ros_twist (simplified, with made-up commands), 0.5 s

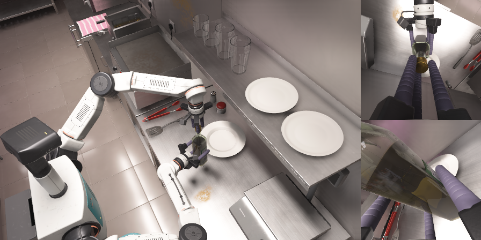R 702 129 150, 91 37 -17, 37 -93 0, 87. L 691 109 331, 0 0 -100, -54 84 0, 31. Camera 319 -718 1406, 22 63 -74, 90 -43 -10

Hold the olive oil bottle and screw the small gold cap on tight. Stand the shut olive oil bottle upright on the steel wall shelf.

right_twist: {linear: {x: 0.000, y: 0.000, z: 0.000}, angular: {x: 0.00, y: 0.00, z: 0.00}}
right_gripper: {position: 0.077}
left_twist: {linear: {x: -0.001, y: 0.000, z: 0.003}, angular: {x: 0.00, y: 0.00, z: 0.00}}
left_gripper: {position: 0.060}
